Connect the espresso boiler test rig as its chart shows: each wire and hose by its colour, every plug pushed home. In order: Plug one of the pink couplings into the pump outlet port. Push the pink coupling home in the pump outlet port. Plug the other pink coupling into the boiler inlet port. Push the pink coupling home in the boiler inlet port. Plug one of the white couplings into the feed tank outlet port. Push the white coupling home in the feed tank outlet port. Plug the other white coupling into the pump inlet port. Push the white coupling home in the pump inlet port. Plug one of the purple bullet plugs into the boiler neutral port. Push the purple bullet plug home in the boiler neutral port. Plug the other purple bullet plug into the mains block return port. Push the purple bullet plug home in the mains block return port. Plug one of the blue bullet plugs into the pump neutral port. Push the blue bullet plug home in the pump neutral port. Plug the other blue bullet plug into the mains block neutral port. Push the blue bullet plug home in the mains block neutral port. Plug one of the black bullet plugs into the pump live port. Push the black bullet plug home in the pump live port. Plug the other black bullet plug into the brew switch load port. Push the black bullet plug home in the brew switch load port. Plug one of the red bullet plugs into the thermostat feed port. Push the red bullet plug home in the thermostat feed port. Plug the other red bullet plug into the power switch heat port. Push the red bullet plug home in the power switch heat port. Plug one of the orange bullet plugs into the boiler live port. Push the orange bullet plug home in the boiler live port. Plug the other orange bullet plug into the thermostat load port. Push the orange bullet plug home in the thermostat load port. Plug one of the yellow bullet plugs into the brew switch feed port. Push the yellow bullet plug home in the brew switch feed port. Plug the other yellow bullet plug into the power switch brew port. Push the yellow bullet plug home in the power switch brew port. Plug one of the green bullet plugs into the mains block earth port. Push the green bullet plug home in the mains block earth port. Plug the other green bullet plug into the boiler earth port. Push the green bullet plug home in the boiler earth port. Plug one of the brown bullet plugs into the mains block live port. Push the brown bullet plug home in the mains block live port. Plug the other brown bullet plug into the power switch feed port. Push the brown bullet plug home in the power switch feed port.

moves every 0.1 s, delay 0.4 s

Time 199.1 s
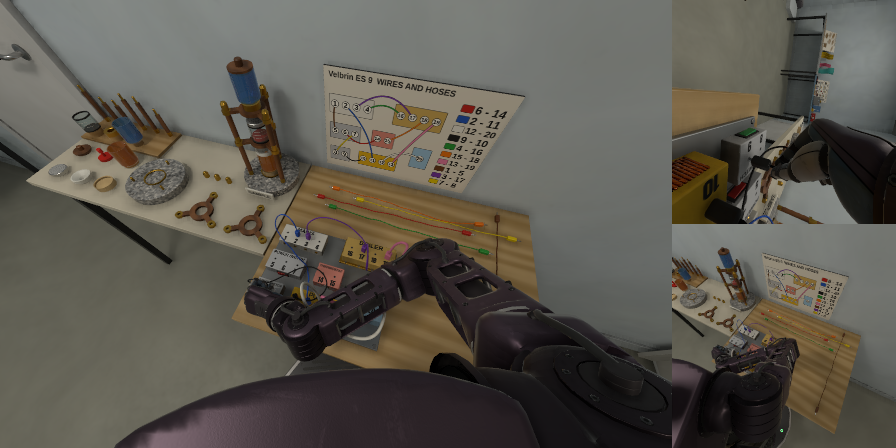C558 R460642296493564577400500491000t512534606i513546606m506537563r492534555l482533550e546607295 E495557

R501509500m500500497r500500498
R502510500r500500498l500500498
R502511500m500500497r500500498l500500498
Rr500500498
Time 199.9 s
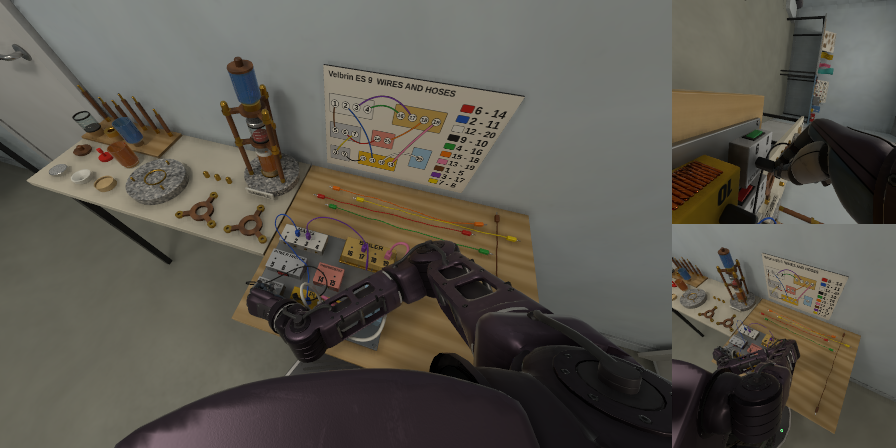C558 R460645296493563577400499491000t509536604i514545606m506537557r492534550l483534546e546608294 E495557

R501505501
R499502501l500501499
R499499502t505519491i504478490m500500501
R499498502t504508496i502490495m500499504r500499503l501499503
R499498501t504494500i500504499m500497507r500499507l501498506
R499498500t503490500i499509499m500499506r500499506l500499504
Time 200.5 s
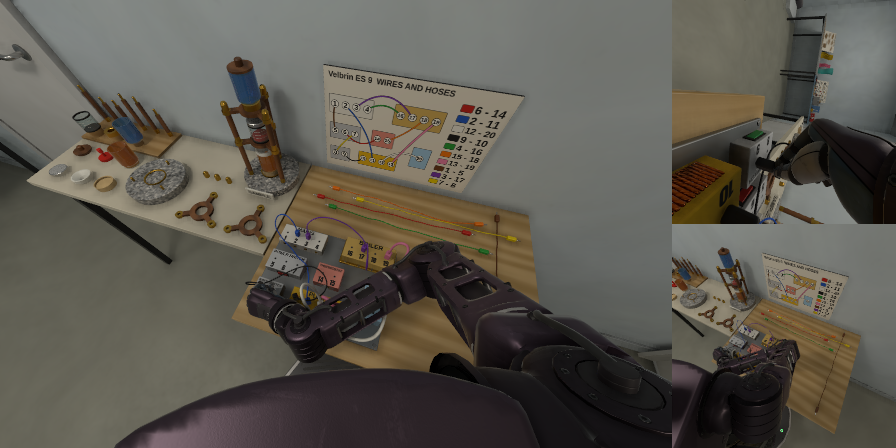C558 R460645296493563577400499491000t509536604i514545606m506538553r492535548l482535543e546608294 E495557

R499497500t503488500i498510499m500500505
R499496500t502490500i498509500m500500502r500500502l500500501
R500494497t500497500i499503500m500500502
R500491491i500500501m500500502e501506492
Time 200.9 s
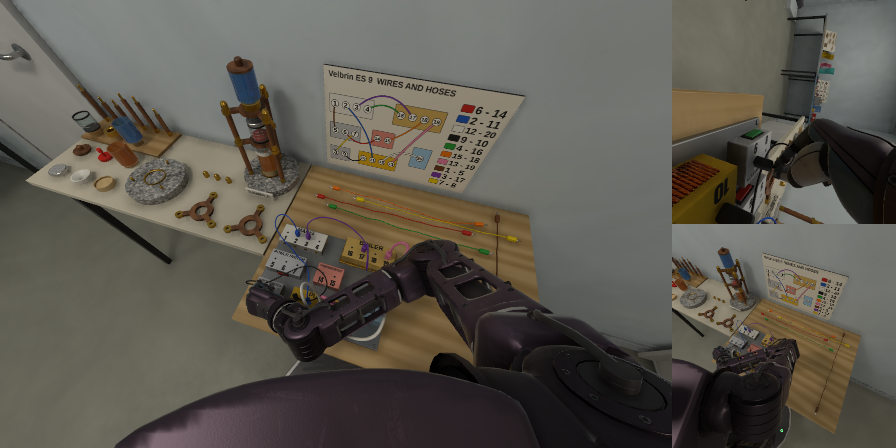C558 R460644296493564577400500491000t510535604i514545606m506537555r491535549l482534544e546607294 E495557

R501488485497500500500t500496500i500504500r500500501l500500501e502512486
R501487480493500499500i500504500l500500501e503514483
R501485480488500499500e500510488
R501483481484500499500e497506493
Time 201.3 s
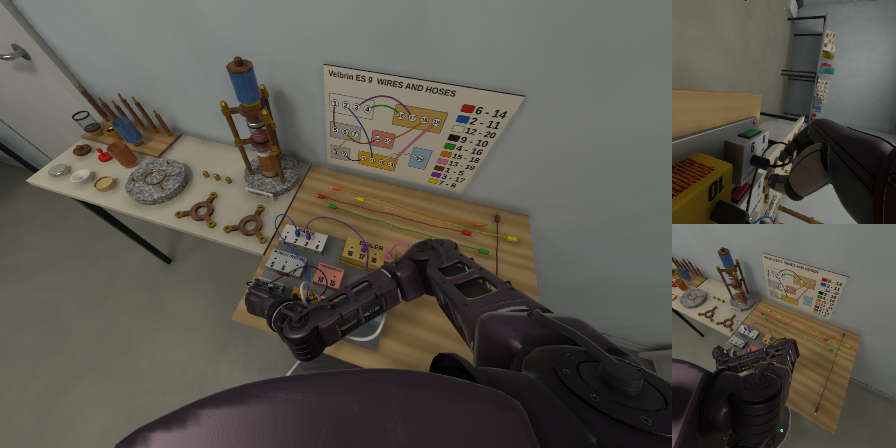C558 R460643296493564577400500491010t513523604i513555605m506536561r491534555l482533548e546607294 E495557

R499482484484500499500e499520474
R499487491489500499500e501532451
R500494496e502526456
hold
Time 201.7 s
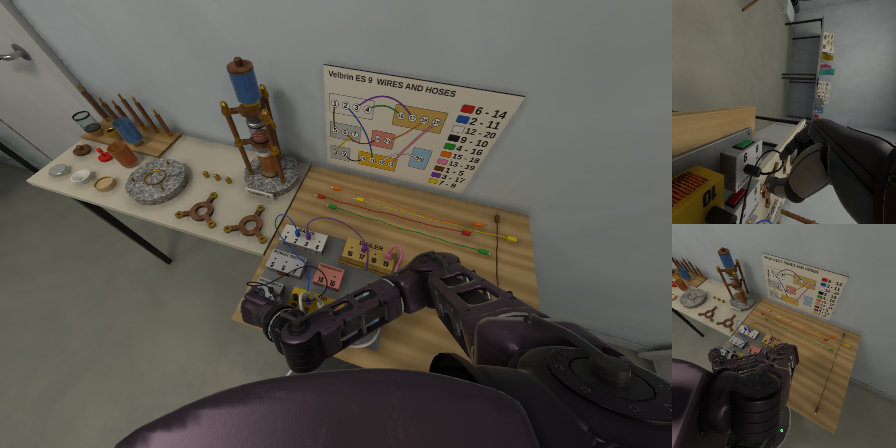C558 R461638289494570571400500491015t513520604i513559605m506536563r491534555l482533549e546611289 E495557

hold
hold
hold
hold
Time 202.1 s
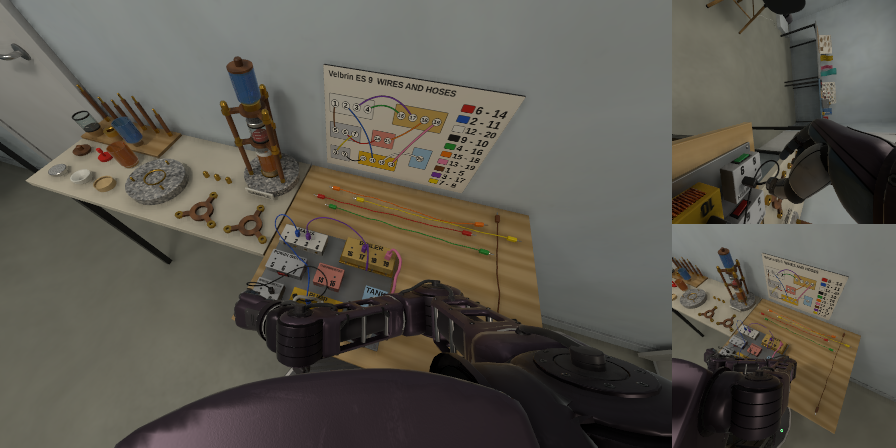C558 R461633284495581559400500491015t513520604i513559605m506536563r491534556l482533549e547620276 E495557

R500492506498497500500e501497507
R500482513497494499500e502482532
R501471520496490499500e503466551
R501465525495487499500e506451562
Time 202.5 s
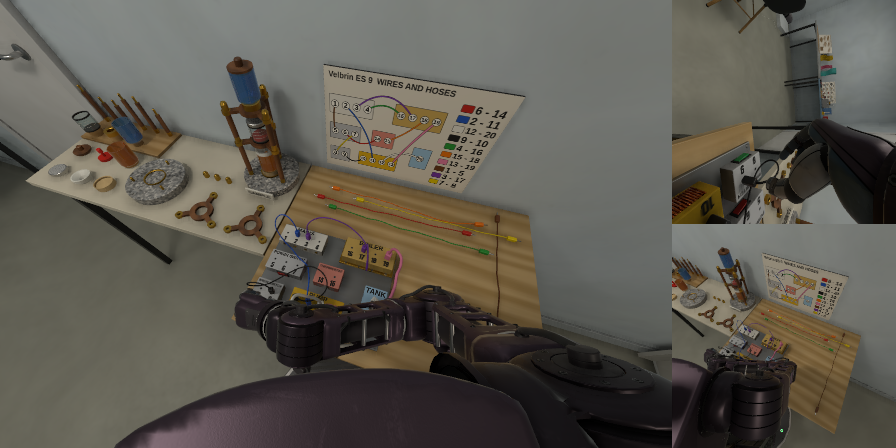C558 R461633284495580559400500491015t513520604i513559605m506536563r491534556l482533549e547620275 E495557

R501461527494486499500e509439563
R502460527494487498500e512429559
R509469526496498499500e516438542
R518479525498510500500e519454524
